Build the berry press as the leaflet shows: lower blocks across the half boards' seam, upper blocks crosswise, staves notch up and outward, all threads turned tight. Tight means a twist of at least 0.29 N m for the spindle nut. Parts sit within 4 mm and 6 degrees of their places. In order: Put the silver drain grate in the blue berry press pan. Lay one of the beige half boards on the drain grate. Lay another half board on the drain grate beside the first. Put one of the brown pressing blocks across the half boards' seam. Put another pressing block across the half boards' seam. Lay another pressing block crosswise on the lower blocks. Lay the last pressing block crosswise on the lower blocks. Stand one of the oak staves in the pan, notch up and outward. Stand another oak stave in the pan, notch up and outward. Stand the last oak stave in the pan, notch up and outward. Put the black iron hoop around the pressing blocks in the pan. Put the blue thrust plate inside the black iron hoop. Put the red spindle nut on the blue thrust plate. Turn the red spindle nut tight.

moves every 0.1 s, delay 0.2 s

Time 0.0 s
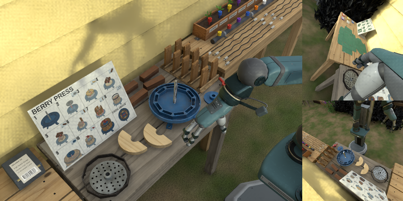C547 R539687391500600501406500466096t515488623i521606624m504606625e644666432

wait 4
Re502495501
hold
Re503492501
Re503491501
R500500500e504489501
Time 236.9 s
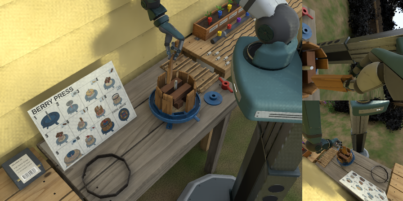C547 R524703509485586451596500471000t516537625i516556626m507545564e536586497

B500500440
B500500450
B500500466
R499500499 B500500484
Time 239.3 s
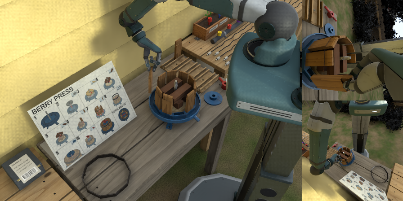C547 R498731514495585448599497486000t515536625i516556626m507544569e522627497

R501508500
hold
hold
R500500500
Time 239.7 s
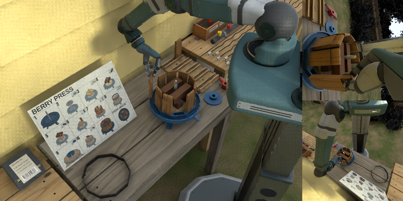C547 R498735514497585447599495486000t515536625i516556627m507544570e523634496

R500500500500500500500
Rt501507498i501493498
R506501500500501500500t501510497i501490497m500500498
R512503500499502500500t501511496i501490496m500500497
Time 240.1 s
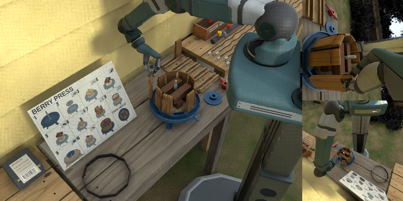C547 R499735514497585447599495486000t515536625i516556627m507544570e523634496

R516504500m500500497
R516505500498502500500m500500497
R511507500
R504508500m500500497
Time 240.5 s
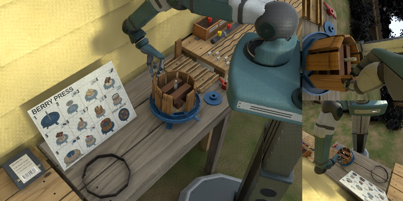C547 R504737514496584446598494483000t515537625i516556626m507544566e525631499

hold
R499502499
hold
R500500500
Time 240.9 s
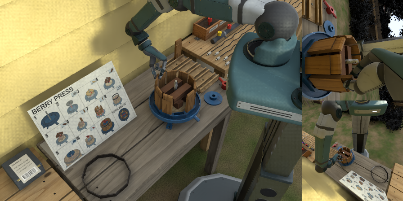C547 R505739514495584446598494483000t515537624i516556626m507544564e525633499

hold
R500500502498499500500
R500500503496499500500
hold
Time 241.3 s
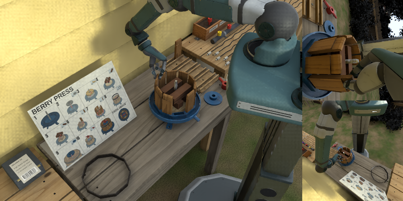C547 R505739514496583445598494483000t515537624i516556626m507544563e525635499

hold
R500500500499500500500
hold
hold
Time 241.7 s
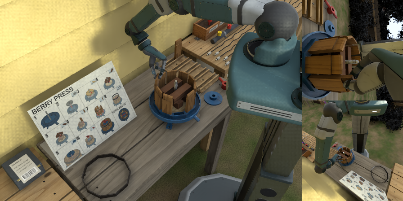C547 R505739514497582442599493485000t515537624i516556626m507544563e526637499

hold
R500502500
R500505500
R500506499
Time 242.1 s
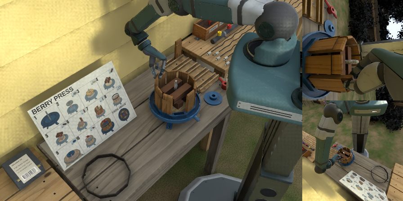C547 R505739515497582442599493485000t515537624i516556626m507544563e526638499

R500505499
R500505499
R500504499
R500504499499499501500
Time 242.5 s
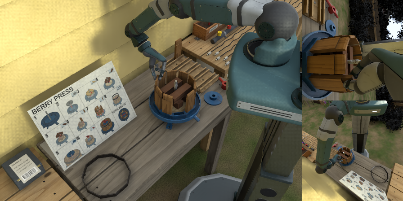C547 R505742514497582442599493485000t515537624i516556626m507544563e527641498

R499504499
R499505499499499500500
R500505499499499500500
R500504499
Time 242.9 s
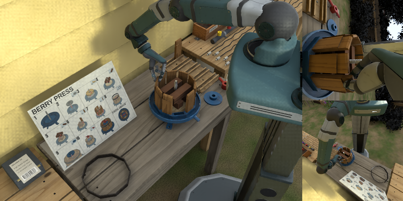C547 R505744514497581441599493486000t515537624i516556626m507544563e527644498

R500503499
R500502499
hold
R500500500
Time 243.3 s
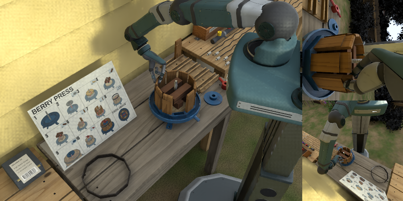C547 R505745513497581441599494487000t515537624i516556626m507544563e527646497

hold
Rt501509498m500501499
Rt501504499i501496499
Rt500499500i500501500m500499500
Rt500498500i500503500m500499501
Rt500496500i499504500
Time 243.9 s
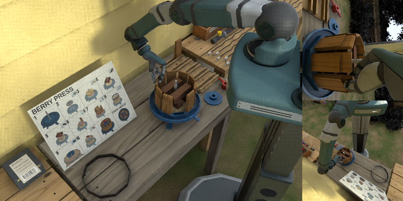C547 R505745513497581441599494487000t515535625i516557626m507544563e527646497

Rt500488499i499512499m500499503
Rt500491499i499510499m500497504
Rm500500506
Rt500499500i500501500m500500504
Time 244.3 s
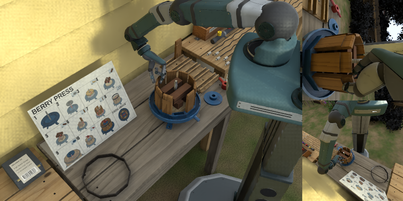C547 R505745513497581441599494487013t515527624i515566625m507542566e527646497

Rm499501504
Rm499501504
R499495498499499500500
R498487494499498500500
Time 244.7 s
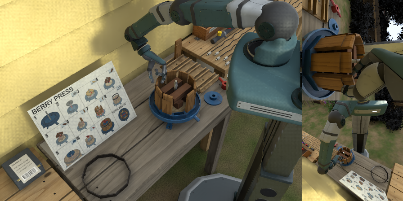C547 R505745513497581441599494487015t515526624i515568625m506543572e527646497

R498479495499497504500m500500502
R500474498499495508500
R504476508498493516500m500500501
R509482521497490524500
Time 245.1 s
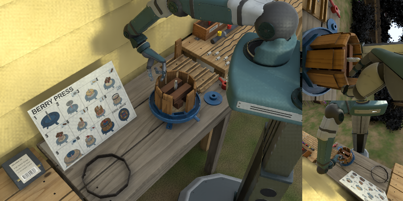C547 R504738512496580440600499491015t515526624i515568625m506543574e525632498

R512490533498486529500
R514497539500483531500
R514501542503481530500
R514503543506478528500
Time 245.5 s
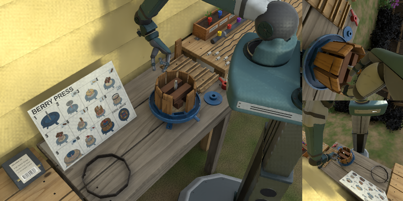C547 R508733524478573435593537509015t515526624i515568625m506543574e532616506

R513505543508476526500
R512506543511474524500
R511506542513473521500
R511506542514472518500
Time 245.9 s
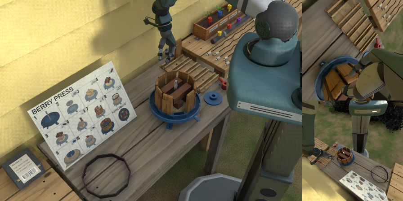C547 R515735544474570434559566547015t515526624i515568625m506543574e542611513

R511506542516470515500
R511506541517470512500
R511506540519470509500
R511506539520470507500
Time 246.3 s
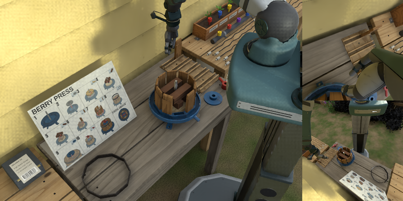C547 R520737562486580442519560578015t515526624i515568625m506543574e550611517

R510507538521469504500
R511507538521470501500
R511508537522470499500
R511509535522471496500
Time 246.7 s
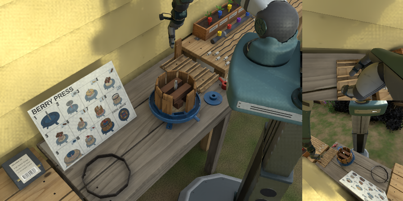C547 R526740579503594465478535591015t515526624i515568625m506543574e554613519

R511510534523472494500
R512510534524473492500
R512512531523476490500
R511512528521479490500
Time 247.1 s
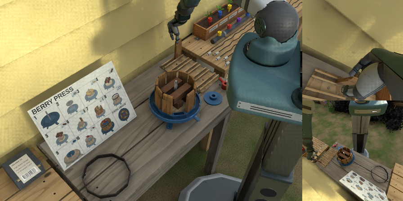C547 R531744595519598502445509583015t515526624i515568625m506543574e558619521

R509511521516484491500
R506508513511490493500
R503504507506495497500
R501502502503498499500
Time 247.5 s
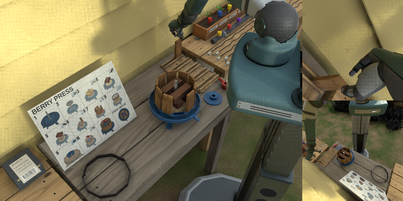C547 R535748604527593525430501572015t515526624i515568625m506543574e560627521

hold
hold
R501507499t500502500i500498500
R501515499t500505500i500495500
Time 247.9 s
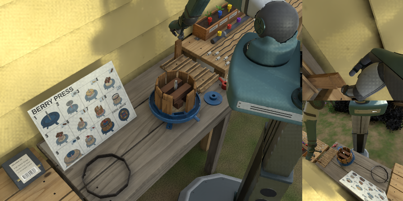C547 R535748604527592528429500570015t515526624i515568625m506543574e560628521

R501519499
R500517499t500504500i500495500
R500510499t500504500i500495500
R500504500i500495500
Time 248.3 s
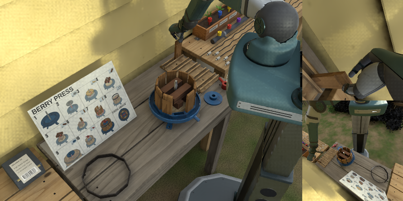C547 R535756604528592528429500570007t515531624i515562626m506543574e560635520

Rt500504500i501495500
Rt500504500i501495500
Rt500504500i501495500
Rt499500500
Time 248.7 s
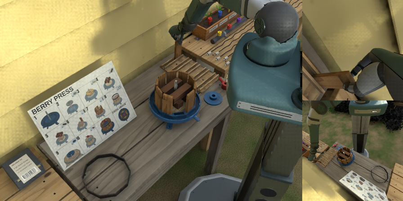C547 R535756604527592528429500570000t515535624i516557626m506543574e560636520

Rt500504499i500495498m500500499
Rm500500497
R500499500t501506498i501495498
R500491500i501496499m500500497
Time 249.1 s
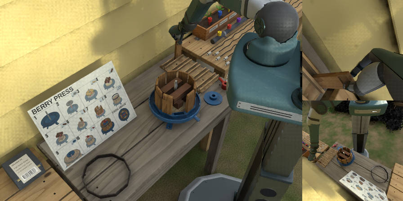C547 R535756604527592528429500570000t515535625i516555625m506543573e560636520

R500482499500501501500m500500497
R499472494500502502500t500504499
R497466487500502503500
R493463472501504507500
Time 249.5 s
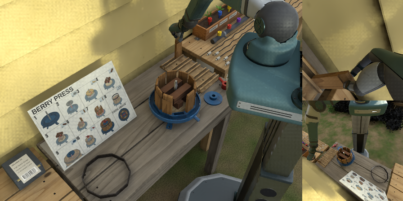C547 R535748602526593527430498572000t515535624i516556626m506543569e560628521

R490463458502507511500i500496499
R489465447502508514500
R487469442501508516500
R487474440500508517500m500500501
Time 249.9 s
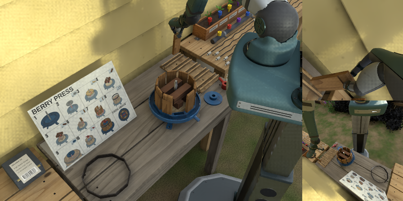C547 R530733585513595529438485577000t515535624i516556626m506543569e557607519

R486476440500508518500
R486478439500507519500
R486479438499505519500
R486481437498504519500
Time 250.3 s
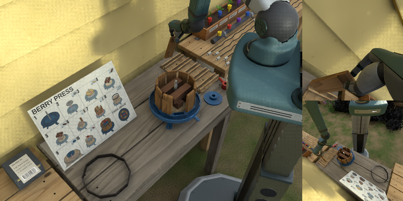C547 R525724563494596529451472582000t515535624i516556626m506543570e551594513

R485482437497503520500
R485484437496502520500
R485485437496501520500
R486487436494499520500
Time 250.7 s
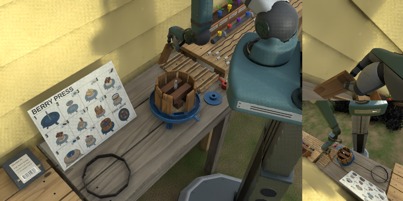C547 R518714534466591526465463586000t515535624i516556626m506543570e544590507

R486488436493498520500
R487491435491497520500
R488494435490495520500
R490498435488494519500
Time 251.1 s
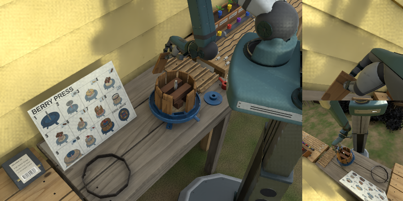C547 R513709511445582517473463589000t515535624i516556626m506543570e532596501

R493502435485493517500
R499508440483494513500
R507515448483495509500
R518524464485499503500
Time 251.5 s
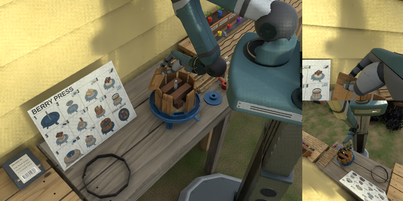C547 R510709484427568497473475593000t515535624i516556626m506543570e517610490

R527531481487504498500
R533537498489509494500
R535539510492512493500
R531534515495512493500
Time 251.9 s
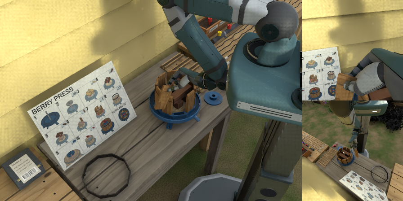C547 R522724475427568489480495598000t515535624i516556626m506543570e516627488

R523526516497511495500
R516518513498508496500
R511512510499506497500
R507507508500504498500
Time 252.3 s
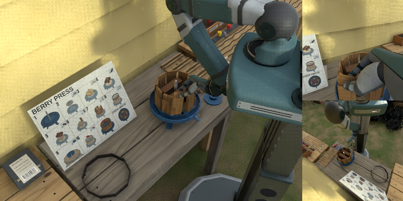C547 R530733480430571495493500600000t515535624i516556626m506543570e525636498

R505505506
R502502503500501499500
hold
R500500500
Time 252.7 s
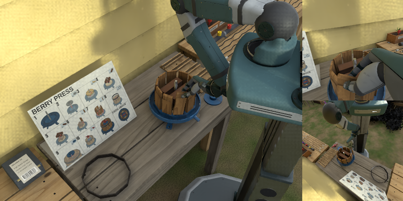C547 R532736483431573498497500600000t515535624i516556626m506543570e528637501

hold
Rt502505499i501494498
R500501503501500499500t502508498i501491497m500500498
R500503506502499497500t502509498m500500497
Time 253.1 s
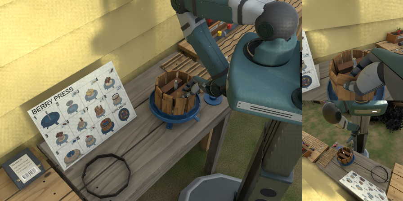C547 R532736483432573498497500600000t515535624i516556626m506543570e528637501

R499504507503498496500
R499505507504498497500m500500497
R499506505
R500506502m500500497
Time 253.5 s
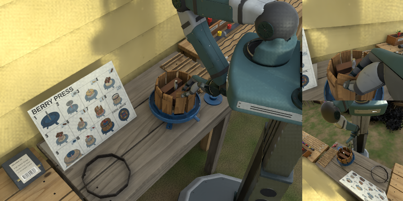C547 R532738486435576500495495600000t515536625i516555626m506544566e529636502

R500504500
hold
Rm500501498
hold
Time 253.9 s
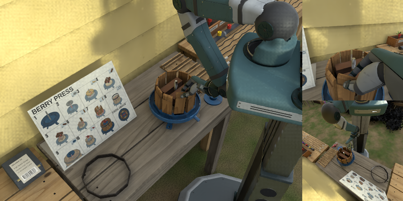C547 R532739486435576500495495600000t515536625i516555626m506544564e529638502

R500500500500500499500
R498499500500498496500
R497499500499496494500
R497499500499497495500
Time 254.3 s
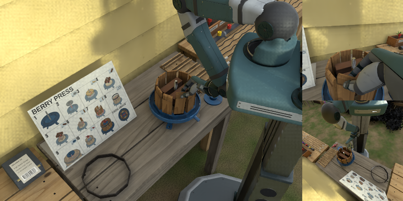C547 R532739486437577499493495600000t515536625i516555626m506545563e529637502

R498499500500498498500
hold
hold
R500500501
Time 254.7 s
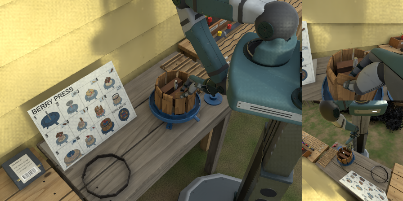C547 R531739486440580497490496599000t515536625i516555626m506545563e528633502

R499501502
hold
R499501501
hold
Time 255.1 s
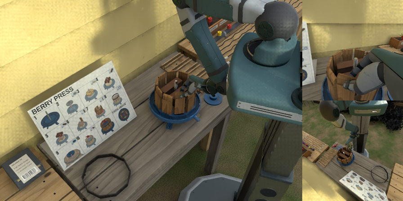C547 R531740486440580497490496599000t515536625i516555626m506545563e528633502

hold
hold
hold
R501500499
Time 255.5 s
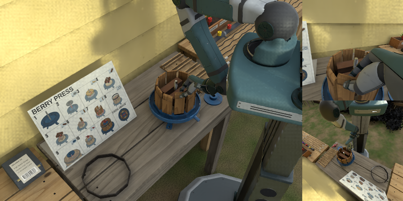C547 R531740486440580497490496599000t515536625i516555626m506545563e528633502

hold
hold
hold
hold
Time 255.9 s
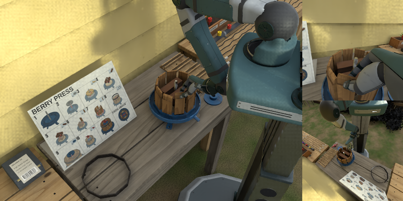C547 R531740486440580497490496599000t515536625i516555626m506545563e528634502

R501500499
R501501499
R501503500
R501504500
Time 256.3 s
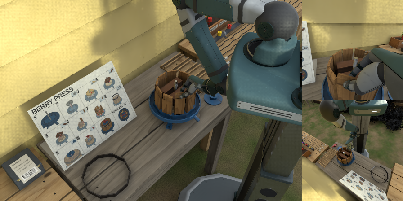C547 R531740486440580497490496599000t515536625i516555626m506545563e528634502

R501504500
R500504500
R500504500
R500503500
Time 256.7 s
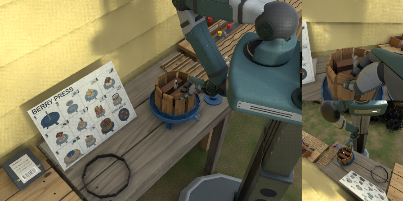C547 R531742486440580497490496599000t515536625i516555626m506545563e529636502

R501504500
R501505500500500499500
R501505500
R500505500
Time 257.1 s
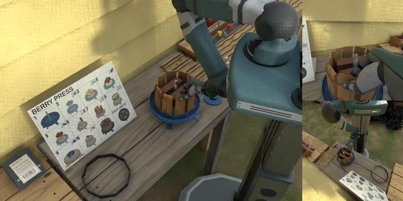C547 R531744486440580497490496599000t515536625i516555626m506545563e529637502

R500504500
R500502500
hold
hold
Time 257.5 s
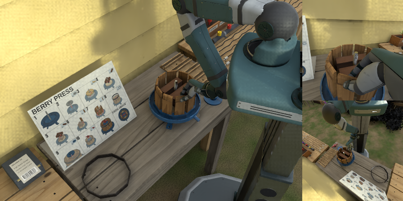C547 R531745486441580497490496599000t515536625i516555626m506545563e529638501

R500500500t501504499i501496499
Rt499500500i500499500
Rt500498500i500502500
Rt500496500i499504500
Rt501492499i499509499m500500502
Rt500494499m500497504
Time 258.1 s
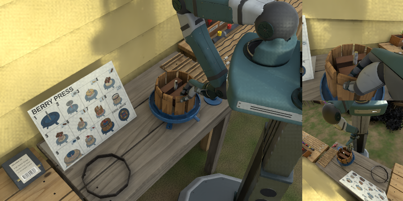C547 R531745486441580497490496599004t515533625i516558626m506545563e529638502

Rt500498500i500505500m500499507
Ri500501500m500500504
R501497500m500500503
R503491500m500500502
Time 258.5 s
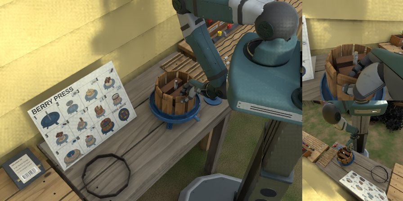C547 R531745486441580497490496599010t515529624i515565626m506543569e529638502

R505487500500501500500m500500502
R505485500500502500500m500500502
R504488500m500500502
Rm500500502
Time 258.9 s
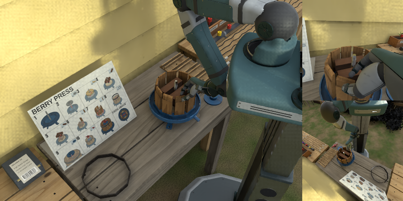C547 R533740486441581498491496600010t515529625i515565625m506543571e530635503

Rm500500502
hold
Rm500501502
hold
